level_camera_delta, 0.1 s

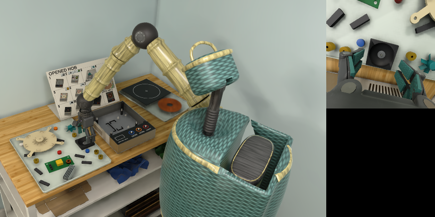R -306 1177 1380, 0 100 0, -60 0 80, 89. Base. Camera 1233, 6 57 82, 100 -10 0

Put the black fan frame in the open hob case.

R501501500501494499500 B500500500
